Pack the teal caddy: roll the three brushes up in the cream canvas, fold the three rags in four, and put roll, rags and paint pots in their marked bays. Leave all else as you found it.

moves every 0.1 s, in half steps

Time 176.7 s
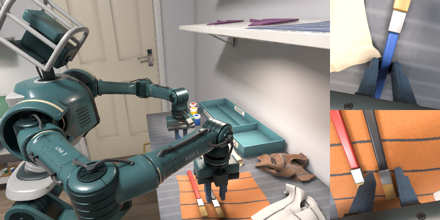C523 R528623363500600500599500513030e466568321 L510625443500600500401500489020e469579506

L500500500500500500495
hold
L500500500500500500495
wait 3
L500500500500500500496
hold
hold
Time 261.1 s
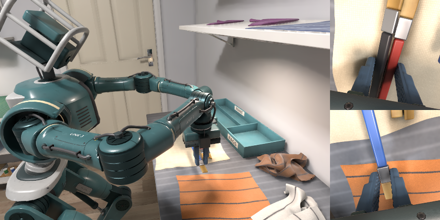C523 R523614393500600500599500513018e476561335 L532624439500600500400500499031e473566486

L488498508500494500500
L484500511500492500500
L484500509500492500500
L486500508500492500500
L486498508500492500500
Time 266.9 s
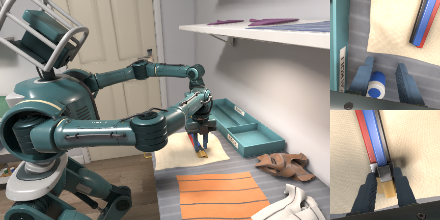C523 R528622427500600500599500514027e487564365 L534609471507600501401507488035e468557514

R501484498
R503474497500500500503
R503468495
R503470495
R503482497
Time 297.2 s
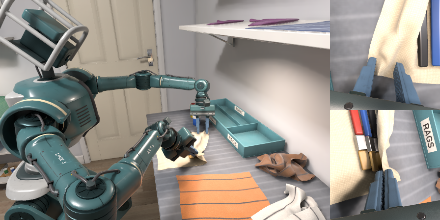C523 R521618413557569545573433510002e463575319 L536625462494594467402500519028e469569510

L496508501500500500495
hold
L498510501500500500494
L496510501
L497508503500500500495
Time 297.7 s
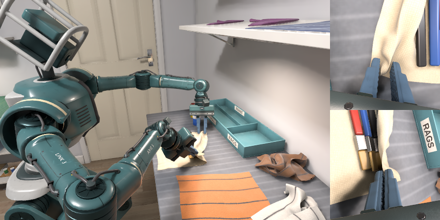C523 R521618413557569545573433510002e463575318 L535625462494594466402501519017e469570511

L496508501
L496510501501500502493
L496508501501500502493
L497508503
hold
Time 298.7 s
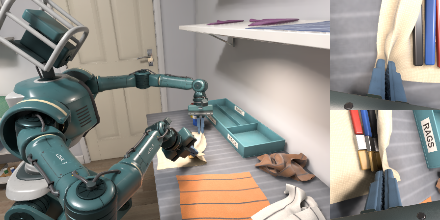C523 R521618413557569545574433510002e463575318 L534624463496594467401502517003e468569514

L495476510497490490500
L496472507497490490500
L494478508499492490500
L489484505499492490500
L487488504499492488500
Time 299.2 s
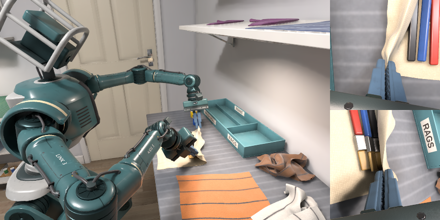C523 R521618413557569545574433510002e463575318 L532619465508593465401512508003e464565524

L487488504499492488500
L487486506500492487500
L487486504500494487500
L486490502499494488500
L484494503499492490500
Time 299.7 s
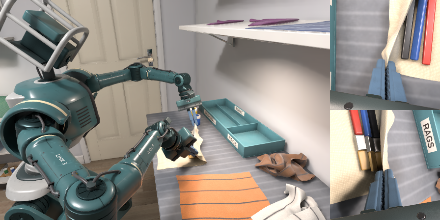C523 R521618413557569545574433510002e463575318 L528616466522591466403524501003e458563533

L484494503501492489500
L484494501500492487500e482484522
L484494501500494487500e483486520
L484496501500494487500
L483498499500494487500
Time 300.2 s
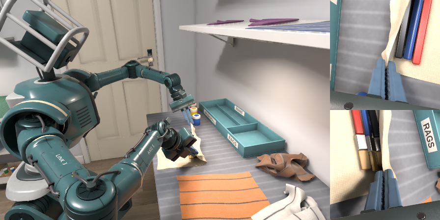C523 R521618413557569545574433510002e463576318 L524614467535588468407535495003e453561539

R498498499 L481500499500494487500
L480502497502494485500
R496500501 L482502497502494485500
R496500501 L483502499502494485500
R496500499 L480504497500494485500
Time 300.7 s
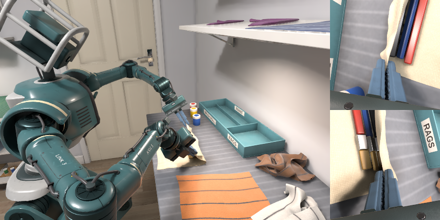C523 R520618413557569545574433510002e463575318 L519615466549582472413548490003e449560544

R495500497 L480506497502496485500
R493502498501500498500 L480508497503498482500e490504509
R492504500 L480510496503500482500e487506514
R490506501499500498500 L478510496501500483500e490512509
R491506498499500498500 L480510497502500485500
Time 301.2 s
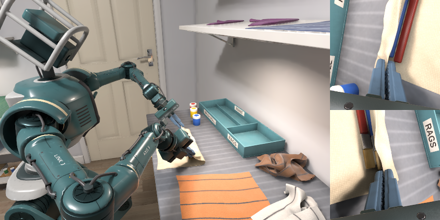C523 R518618413558568545573432509002e461576317 L513617465562574474422562490003e446563547

R491504498501500496500 L483510499502500485500
R491506498 L485512498502500487500
R494504500 L487510498500500487500
L491506498
R498502501 L496502499501500498500
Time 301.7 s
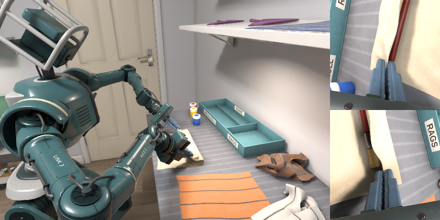C523 R516619413559567545571431509002e460576317 L510619465569567475429569490003e444567548

L500500500
hold
hold
hold
hold
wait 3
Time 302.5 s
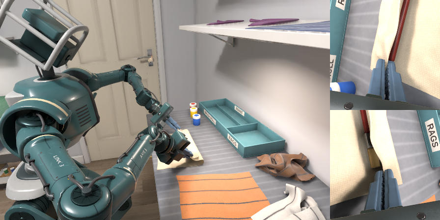C523 R516620413559567545571431509002e460577317 L510619465569568475429570491003e444567548

R504500499497500511500 L504502501498500513500
R508500498497500524500 L507502502497500526500
R510500497496500530500 L507500502496502530500
R508500498496500530500 L507502502495502531500
R506500500496500530500 L507502504495500531500
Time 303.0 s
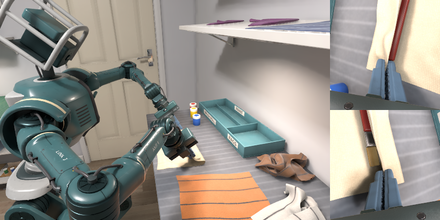C523 R518620412544579543584447511002e464573319 L511620466553580472416553489003e446562546

R506500500496500530500 L507500502496500530500
R506500498496500528500 L505500503498500528500
R504502499496500528500 L505502503497500526500
R504502501495500526500 L502502501495500526500
R502502501495500526500 L502502501496500528500
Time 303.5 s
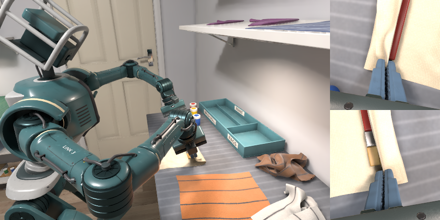C523 R519620412519590540596474512002e470571325 L513620466528591469404525488003e450560543

R502502499496500528500 L502502501498500528500
R502500499497500526510 L502502501497500526506
R502500499499500517507 L500502500497500518500
R500500500498500509513 L500502500499500511509
R500500500498500507500 L500500500500500506500
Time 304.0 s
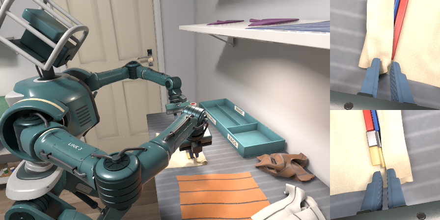C523 R520620412503592538599492513014e473571330 L513620466511594467401508488017e454561539

R500500500500500506517 L500500500499500504509
R498502501500500506500 L500502500500498506500
R498502501499500504500 L498502501500498506500
R492502500499500504500e502492499 L491502498499500504500e500494500
R485502498499500504500 L485502498
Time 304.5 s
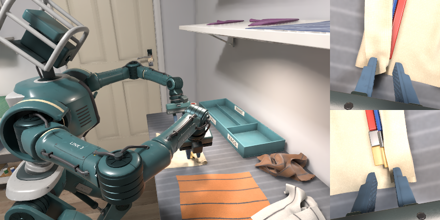C523 R518621412498593537599497513026e474570332 L512621466507594466401503487026e454561538

R482502495 L480500497499500502500
R480502497499500502500 L480500497499500504500
R480504497 L480502497
R480504497499500504500 L480504497501500502500
R478504496 L479504498501500502500
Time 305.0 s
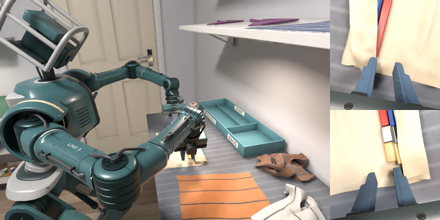C523 R513621411495593537599500512026e473570329 L506621465505594466401501487026e453561540

R476504497 L476502497
R474504497 L474502495
R474504497 L474502497
R474504497 L474502497
R472504496500498500506 L474502495500500500506
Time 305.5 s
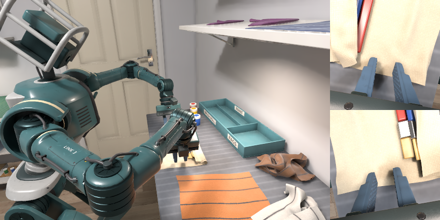C523 R506622411495593537599500513026e470571326 L499622464505594466401500487027e450561542

R469496495 L472496496e490492509
R467488493500500500510 L472490498498500501507e488488510
R466484491 L470486498
R466486491500500500505 L468486499500500500506
R465484494 L470486498
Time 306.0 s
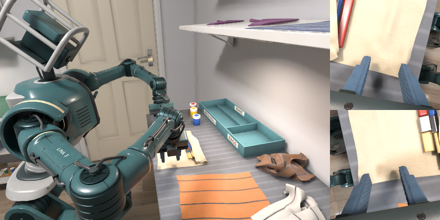C523 R497619409496593537599499513044e466570321 L491619464505594466401501487044e447559545

R467486493 L472488498
R480492496 L483492499
hold
hold
hold
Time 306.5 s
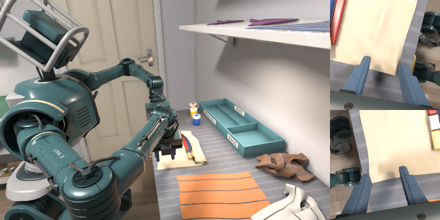C523 R493618408496593537599499513044e464569319 L488618464505594466401501487044e445558547

R534494515485500498486e539480541 L534494488513500502485
R567486528470500496471 L567488478526500505470
R579484535463500496500 L580486474531500505500e575466407
R574486532465500496478 L576486475530500504478e565468403
R567498528475500495500 L567498478523500501500e550484416
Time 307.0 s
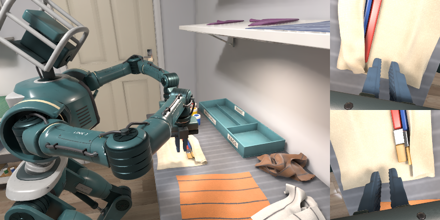C523 R510614415498599511599500513010e479562339 L505614458501599489401500487010e460552528

R559514522485500498493 L559512480515500502494
R556522519489500499500 L555516482511500501500
R554520520491500497495 L553518482508500500495
R554520520493500496500 L555518482508500500500
R549520517493500498500 L551518483509500502500
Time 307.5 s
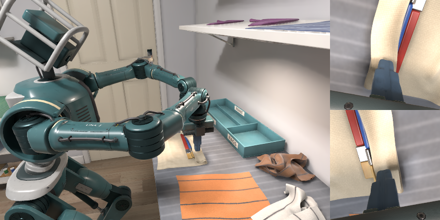C523 R525620421500600501599500513000e485562355 L520619452500600498401499487000e469555510

R530518510496500499500 L532516488506500500500
R511514503 L512514497
R504512501 L502514501
R504514501 L502514501
R504512501 L504510501
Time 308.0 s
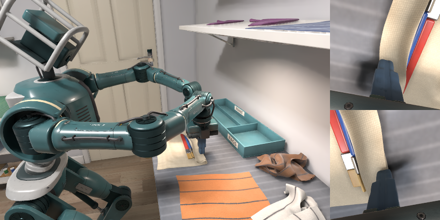C523 R529624421500600500599500513000e486565360 L523623452500600500401500487000e470558505

R504506501 L506506500
R506506500 L506506500
R509508502 L506508500
R509508502 L509510502
R511508501 L511510503
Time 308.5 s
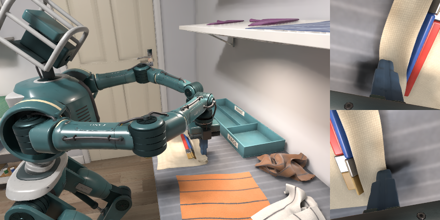C523 R531624422500600500599500513000e486565361 L526623452500600500401500487000e471559504

R513506502 L511510503
R515506502 L513510502
R513506502 L513510500
R513504502 L513506500
R513502502 L513502502
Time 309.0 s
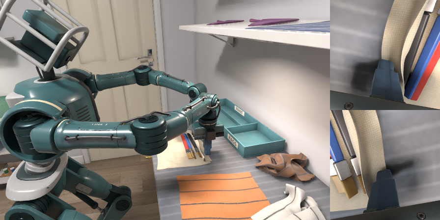C523 R534626422500600500599500513000e487566364 L529625452500600500401500487000e471561501

R513502502 L513502502
R511504503 L511504501
R511504501 L509506502
R508504500 L509506502
R508506500 L509506502
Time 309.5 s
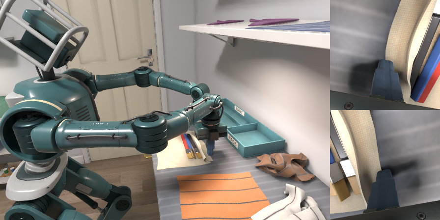C523 R537626423500600500599500513000e487567367 L532625452500600500401500487000e472562498

hold
L502506501
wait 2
R511504501 L509506502
R520504503499500498500 L516506504498500499500
R521504502 L518506503
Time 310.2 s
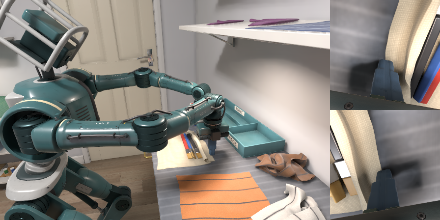C523 R539626423500600500599500513000e487567369 L534625453500600499401500487000e472563497

R521504502 L518506503497500497500
R521504502499500498500 L518506503497500497500
R521504502 L518506503
R521504502 L518508503498500499500
R521506500501500498500 L518508503497500497500
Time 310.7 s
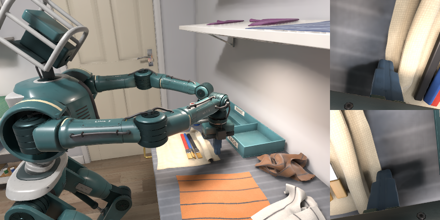C523 R545626423501600500599499513000e487568375 L538625453501600497401501488000e472564494

R523506501 L518508503497500497500
R523506501 L520508503498500499500
R521506502 L520508503498500499500
R521506502499500498500 L518508503497500497500
hold
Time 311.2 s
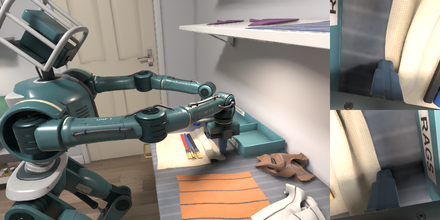C523 R550626424502600500599498513000e487568381 L542625454503600494401502487000e473565490

R506506500
hold
hold
hold
L504508501
R504506499 L509508502499500498500
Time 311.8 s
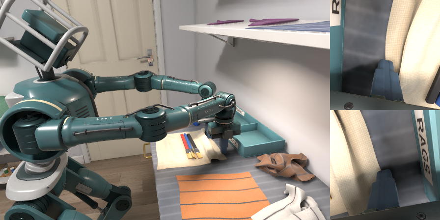C523 R550626424503600500599497513000e487568382 L542625454504600494401503487000e473566490

R506506500 L513508502498500494500
R506506500 L518508503498500492500
R506506500 L518508505496500493500
R506506500499500498500 L516508504496500495500
R504502501499500498510 L516506506498500494510
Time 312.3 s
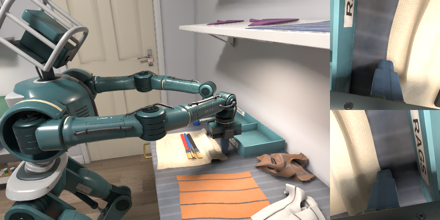C523 R551626424503600500599497513000e487568384 L546625454508599491401507487000e473566490

R501486502502500499509 L512492505503500495509
R496468501500500500511 L504474505503500497514e498476507
R492456500 L498460501503500497500
R492458500e500472487 L499460502505500496500e500482506
R496476501 L499476502e499482504
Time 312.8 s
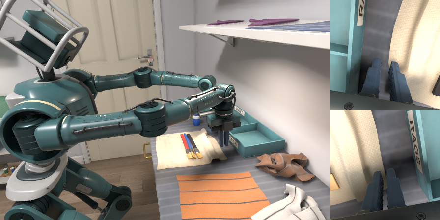C523 R550618424504600500599496513008e487564381 L547617455511599494401511488014e472562492

hold
hold
hold
hold
hold
R477500500500500500512 L477500499501500502511
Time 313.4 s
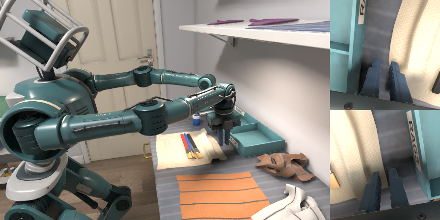C523 R550617424504600500599496513018e487563381 L546617455511599495401511488014e472560492

R455500503501500502524 L453500497502500506522
R446498501 L446498499502500506500
R445498504501500502518 L444500500502500506524
R446500501 L444500500504500507500
R446500501499500502515 L444498500504500507517
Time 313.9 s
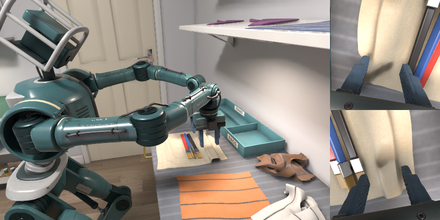C523 R535617425503600500599497513054e487562367 L531617455506600498401506488052e470556505

R446500501499500504500 L444500500502500508500e490484530
R447500503501500504515 L444500500502498508513
R447500503e497496476 L446500499502498506500
R451500502499500502500e497492482 L449500498502500506500
R470500503499500502500 L469498501
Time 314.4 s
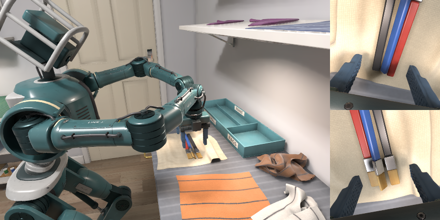C523 R522617426501600500599499513074e486561360 L517617455501600500401501487070e467553513

hold
L500502500501500502500
R500500500
R500502500 L500502500500500500497
R500510500 L500510500500500500496
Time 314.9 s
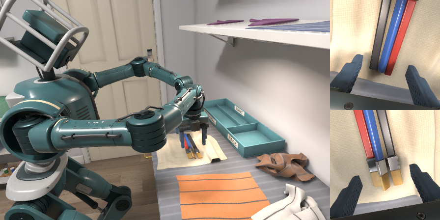C523 R521618426500600500599500513074e486561360 L516617456500600500401500487067e467553513

R499520502500500500497 L500520500
R499526502 L502524499
R499526502 L502524499500500500497
R497526503 L500526500
R497524505500500500496 L500524500
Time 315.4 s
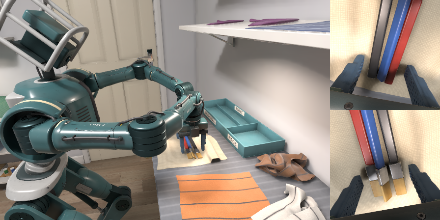C523 R520625427500600500599500513070e486565360 L516624456500600500401500487063e468556513

R499514502
L500504500
hold
R500500500500500500497 L500500500500500500497
R500500500500500500496
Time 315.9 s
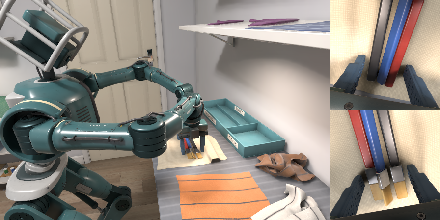C523 R520626427500600500599500513066e486566360 L516625455500600500401500487060e468557513

L500500500500500500497
R500500500500500500497
L500500500500500500497
R500500500500500500497
hold
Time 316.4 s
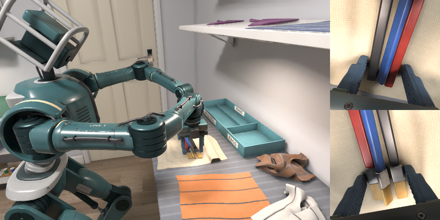C523 R520626427500600500599500513060e486566360 L516625455500600500401500487054e468557513

hold
R500500500500500500497 L500500500500500500497
L500500500500500500496
R500500500500500500497
L500500500500500500497
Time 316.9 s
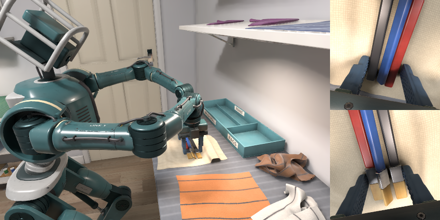C523 R520626427500600500599500513054e486566360 L516625455500600500401500487047e468557513

R500500500500500500497
L500500500500500500497
R498500499500500500497 L498500501
R493500498 L494500500
R489500499 L487500498
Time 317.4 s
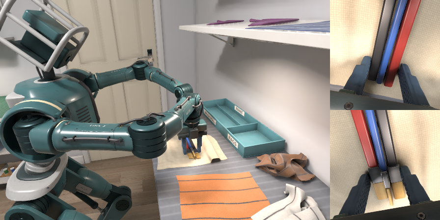C523 R519626427500600500599500513048e486566360 L515625455500600500401500487044e468557513

R485500498 L485500498
R485500498 L485500498
R485500498 L485500498e497492505
R485500498 L484500496e495488506
R485500498 L484498496
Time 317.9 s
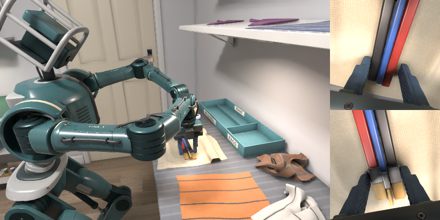C523 R515626426501600500599499513048e485566358 L511625455500600500401500487044e467555515

R485500498 L485500498
R485500498 L485500498
R485500498 L485500498
R486500496e498494494 L485500498
R484500496e498490492 L485500498
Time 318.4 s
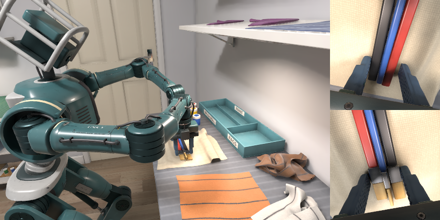C523 R511626426501600500599500513048e485565356 L507625454500600500401500487044e466554517

R485500498e498494494 L485500498
R487500500500500500505 L485500498500500500505
R494498500 L491498498
hold
R500500500 L500500500
